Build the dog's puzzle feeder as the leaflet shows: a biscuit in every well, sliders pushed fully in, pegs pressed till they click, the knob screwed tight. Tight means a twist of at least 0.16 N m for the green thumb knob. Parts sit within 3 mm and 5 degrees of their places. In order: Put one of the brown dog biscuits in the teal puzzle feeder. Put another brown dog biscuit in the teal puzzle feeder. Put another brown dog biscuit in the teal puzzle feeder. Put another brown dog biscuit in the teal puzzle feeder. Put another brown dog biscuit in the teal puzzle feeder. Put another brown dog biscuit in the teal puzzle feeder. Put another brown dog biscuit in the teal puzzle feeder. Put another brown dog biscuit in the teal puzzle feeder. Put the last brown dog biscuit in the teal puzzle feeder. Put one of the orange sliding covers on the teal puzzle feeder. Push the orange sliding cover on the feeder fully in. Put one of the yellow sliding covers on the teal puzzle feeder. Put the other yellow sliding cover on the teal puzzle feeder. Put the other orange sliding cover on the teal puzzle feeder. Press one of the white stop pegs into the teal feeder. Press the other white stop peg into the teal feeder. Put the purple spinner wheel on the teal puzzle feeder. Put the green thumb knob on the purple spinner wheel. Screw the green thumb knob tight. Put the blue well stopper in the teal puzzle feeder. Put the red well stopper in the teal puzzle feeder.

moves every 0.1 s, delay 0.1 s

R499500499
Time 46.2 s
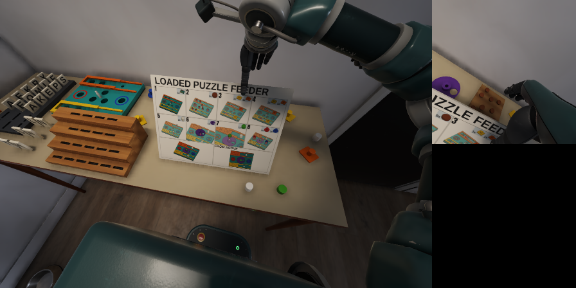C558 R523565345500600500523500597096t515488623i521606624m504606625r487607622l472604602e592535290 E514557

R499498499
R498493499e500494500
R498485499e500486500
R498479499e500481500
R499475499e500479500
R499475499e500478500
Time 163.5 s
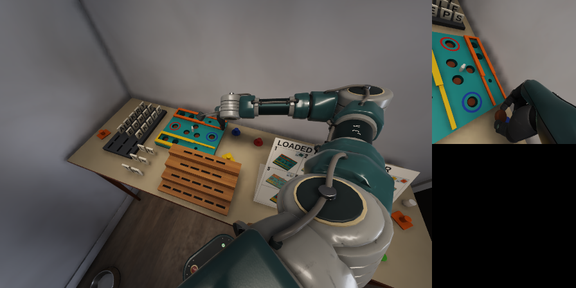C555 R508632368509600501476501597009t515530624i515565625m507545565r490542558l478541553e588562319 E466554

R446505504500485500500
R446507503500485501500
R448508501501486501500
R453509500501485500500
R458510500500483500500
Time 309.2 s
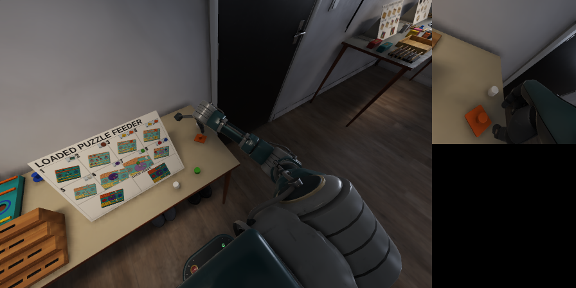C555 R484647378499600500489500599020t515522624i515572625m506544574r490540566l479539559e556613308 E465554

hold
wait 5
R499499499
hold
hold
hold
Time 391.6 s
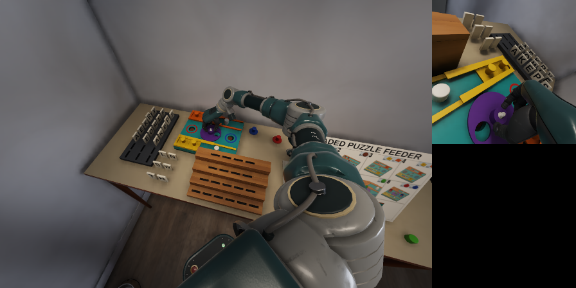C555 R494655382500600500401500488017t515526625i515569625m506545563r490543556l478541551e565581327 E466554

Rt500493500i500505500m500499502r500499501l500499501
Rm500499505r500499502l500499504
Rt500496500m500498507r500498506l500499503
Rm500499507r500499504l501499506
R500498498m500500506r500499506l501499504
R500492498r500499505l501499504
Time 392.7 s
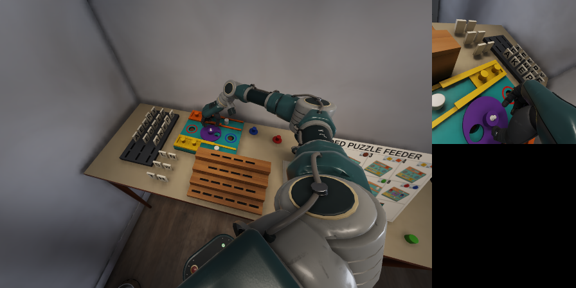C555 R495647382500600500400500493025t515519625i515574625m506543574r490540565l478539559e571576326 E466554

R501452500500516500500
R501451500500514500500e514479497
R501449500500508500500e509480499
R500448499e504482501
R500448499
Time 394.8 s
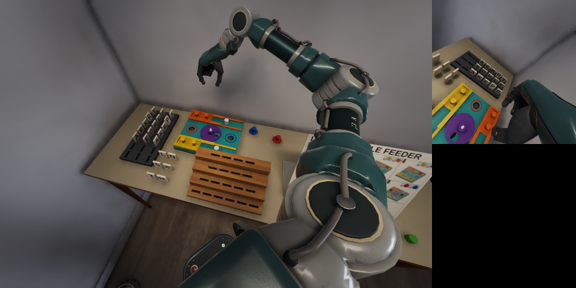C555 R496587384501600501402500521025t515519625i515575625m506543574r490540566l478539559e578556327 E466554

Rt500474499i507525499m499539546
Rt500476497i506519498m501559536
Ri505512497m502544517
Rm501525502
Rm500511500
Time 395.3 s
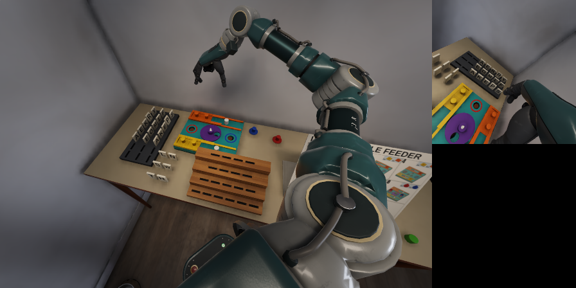C555 R496587384501600501402500521089t515492624i522603625m505590625r490540566l478539559e578556327 E466554

Rm500507500
hold
B499499496
B498498489
B496497480
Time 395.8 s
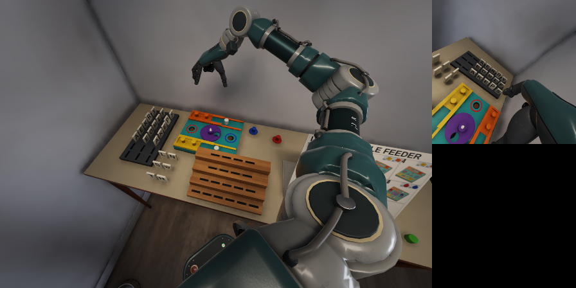C555 R496587384501600501402500521096t515488623i524602626m506606625r490540566l478539559e578556326 E466554

B494495472
B492493463
B490492456
R500500498 B489491449
B488490443
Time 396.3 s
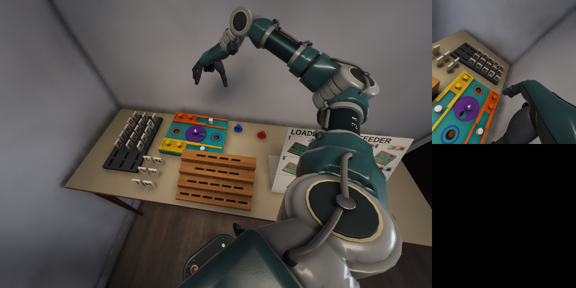C555 R496587383501600501402500521096t515488623i524602626m506606625r490540566l478539559e579556326 E466554

B486489436
B485489431
B484488427
B483487424
B482487421
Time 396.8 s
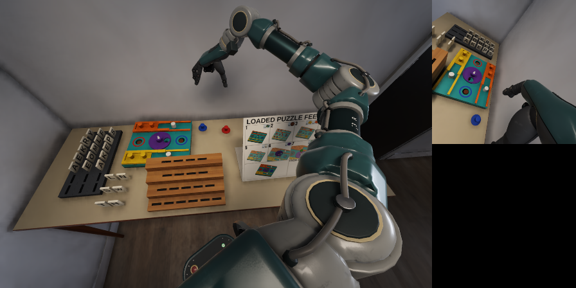C555 R496587383501600501402500521096t515488623i524602626m506606625r490540566l478539559e583556324 E466554

B482487419
B482486417
B482486417
B482487418
B482487420
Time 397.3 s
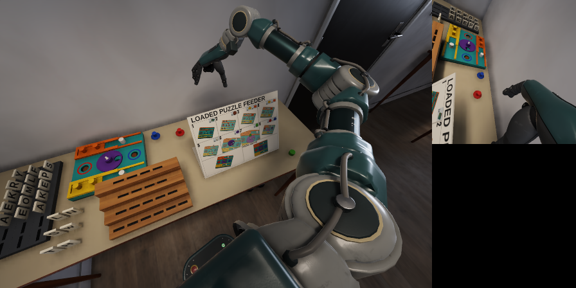C555 R496587383500600501402500521096t515488623i524602626m506606625r490540566l478539559e578556326 E466554

B483487423
B484487426
B485488430
B486489435
B487490441
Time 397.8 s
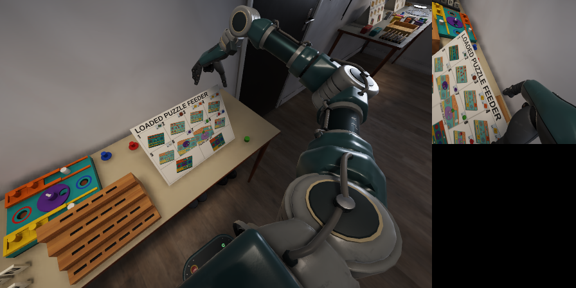C555 R496587383500600501402500521096t515488623i524602626m506606625r490540566l478539559e578556326 E465554

B489491448
B490492455
B492494462
B494495469
B496496477
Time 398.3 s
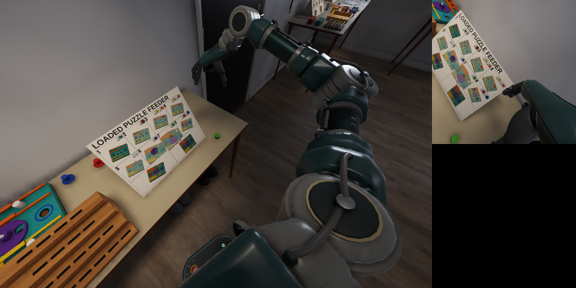C555 R496587383500600501402500521096t515488623i524602626m506606625r490540566l478539559e578556327 E465554

B497497486
hold
hold
hold
B500500499
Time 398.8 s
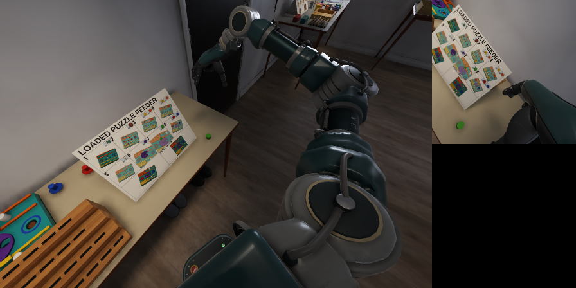C555 R496587384500600501402500521096t515488623i524602626m506606625r490540566l478539559e578556327 E465554

hold
hold
hold
hold
hold
hold
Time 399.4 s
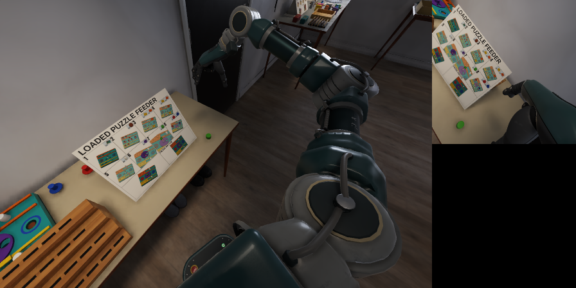C555 R496587383501600501402500521096t515488623i524602625m506606625r490540566l478539559e578556326 E466554

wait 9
R499508498500501500500t500509502i500499500m500497500
R499518499500503500500t500514502i500494500m500492500
R499532499500506500500t500517501i500491500m500488500
R498542499500508500500t500512500m500488500
R498550498501509500500t500510500i500492499m500488500
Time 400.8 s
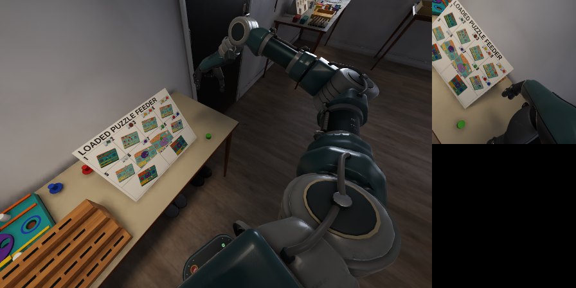C555 R496592384500600501403500524085t515498625i523597627m506601625r490540566l478539559e579558326 E466554

R498552499501511500500t500512500i500490500m500488500
R498554498500511500500t500508500i500490500m500488500
R497554499500509501500i500489500m500488500e498512499
R497554499501509501500t500503500i500491500m500495500
R498553499501510500500i500495500m500495500
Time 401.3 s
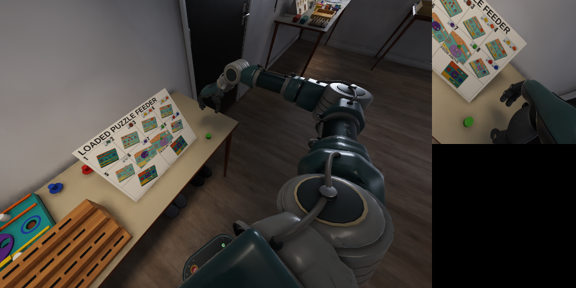C555 R494624384500600500410500543050t515515624i523580626m506579625r490540566l478539559e580565324 E465554

R498551498500510500500t500503500i500497500
R497546500500509500500t500501500i500498500m500498500
R498535499500509500500t500506499i500496499m500497499r500500498l501500499
R499522499501509500500t500501500i500499500m500499500r500499500l501500500
R500509498501506500500i500501500r500500501
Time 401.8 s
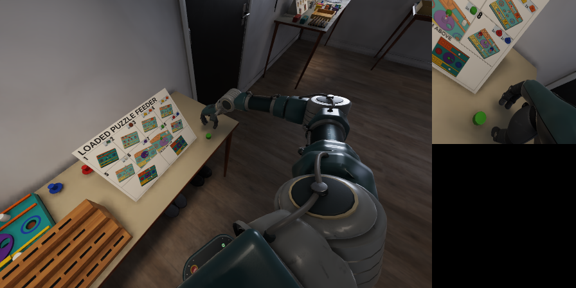C555 R493649384500600499419501558040t515519624i523573625m506574625r490540565l479539559e576574324 E465554

Rm500501500r500500501l500500501
Rm500501500
hold
R499501498
R498506496
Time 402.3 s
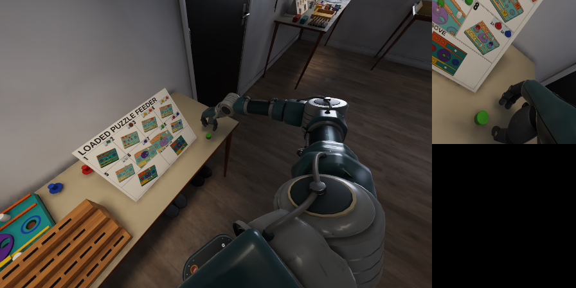C555 R493652384500600500422500563040t515519624i523574626m506574625r490540566l479539560e576575324 E466554

R497511494
R495517492
R495520491
R496519492
R498516495
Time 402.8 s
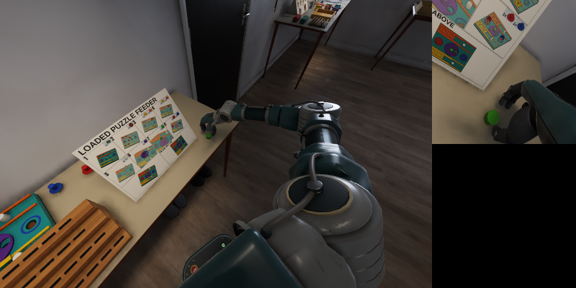C555 R492660381500600500422500563040t515519624i523574626m506574625r490540566l479539560e574578324 E466554

R499513497
R500511498e495502502
R499506498
hold
hold
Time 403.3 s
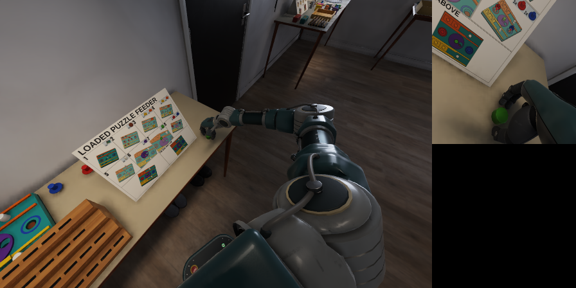C555 R491666380500600500422500563040t515519624i523574626m506574625r490540566l479539560e572581324 E466554

Rt500503500i500497500m500498500
Rt500505500i500495500m500495500
Rt500505500i500495500
Rt500505500i500495500m500495500
Rt500504500i500495500m500495500
Rt500504500i500495500m500495500
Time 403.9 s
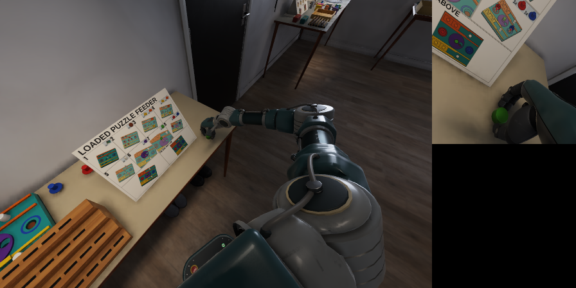C555 R491666380500600500422500563029t515525624i523569626m506569625r490540566l479539560e572581324 E466554

Rt500499500i500499500m500495500
Rm500498500
Rt500506499i500497499m500499499l500500499
Rt501512498i500494499m500498499r500500497l500500497
Rt501509498i500496499m500499499
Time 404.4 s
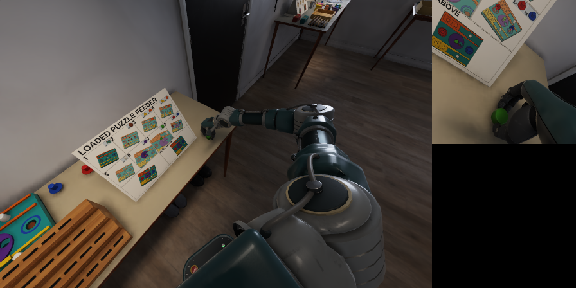C555 R491666380500600500422500563026t515525625i523566626m506565625r490540566l479539560e572581324 E466554

Rt501508498i499495499m500497499r500500497l501500497
Rr500500497l501501498
Rr500500497l501501498
Rt501508498r500500497l500500498
R500498499i499494498r500500497l500500498
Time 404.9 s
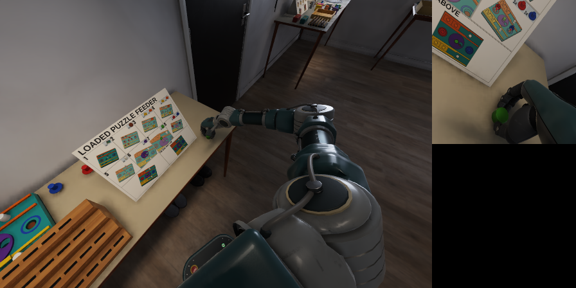C555 R491666380500600500422500563023t515527624i524565626m506565625r490540561l479540555e572581324 E466554

R499491499l500500498
R497481498500499500500
R493468496500495500500r500501498l500501498
R489458495500491500500t501509498m500496499
R487451494500488500500t501510498
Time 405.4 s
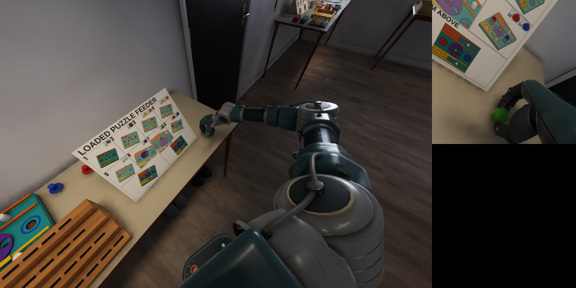C555 R490658380500600500420500560023t515527624i523565625m506565625r491540558l479540552e573578324 E466554

R487448493500488500500r499501499l500501499
R488446493500488500500t501511497i499493498m500496498
R489447492500489500500r499502499
R490446492499491500500
R490447492499494500500e498483505
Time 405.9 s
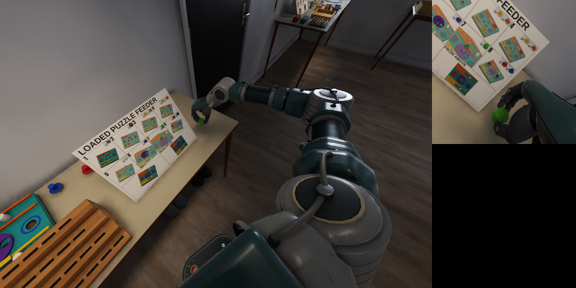C555 R484631377500600501409500542022t515528624i523565625m506565625r490542556l478542551e576569326 E466554

R489446492500495500500
R489447492500495500500
R490446492500495500500
R490447492500496500500
R490450492500496500500
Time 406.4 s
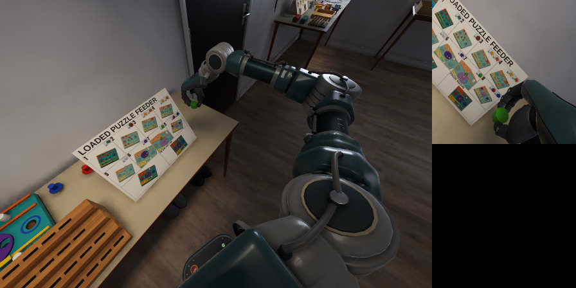C555 R478602374500600500405500532022t515528624i523565625m506565625r490543556l478542551e574561329 E466554

R491454492499496500500
R494465494
R496477496500499499500
R498489497
R499496498500499500500
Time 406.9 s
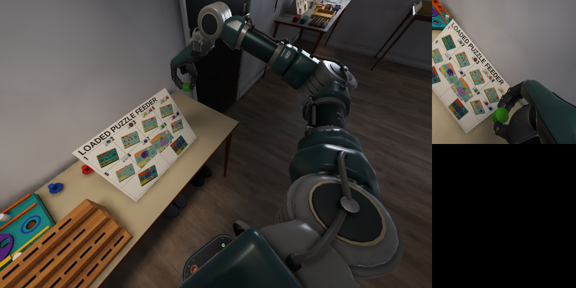C555 R475581371500600500404500527022t515528624i523565625m506565625r490543556l478542551e569556332 E466554

Re500498500
hold
hold
hold
Rt502511498 B501505503
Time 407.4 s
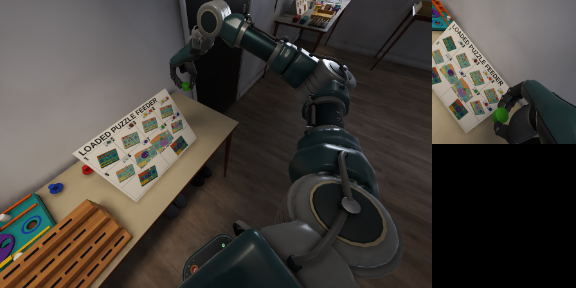C555 R475581371500600500403500526022t515528624i523565625m506565625r490543556l478542551e568555332 E466554

B502513508
B503522514
B504531520
B505540526
B506547530
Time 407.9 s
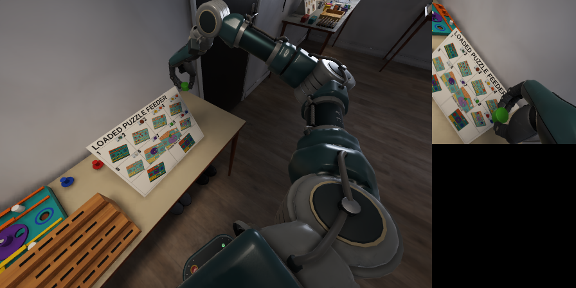C555 R474581371500600500403500526022t515527624i523565625m506565625r490543556l478542551e567555331 E465554

B507553533
B508558537
B508563540
B508566542
B508569543
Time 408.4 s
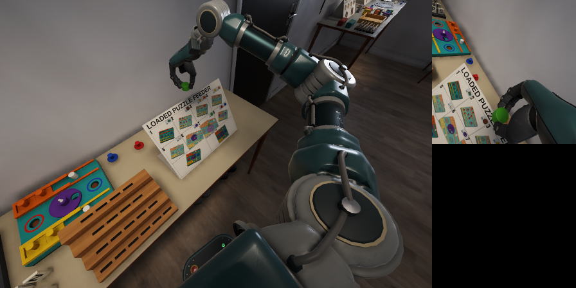C555 R474581371500600500403500526022t515528624i523565625m506565625r490543556l478542551e568555331 E465554

B508569544
B507569543
B507567542
B508564540
B508560538
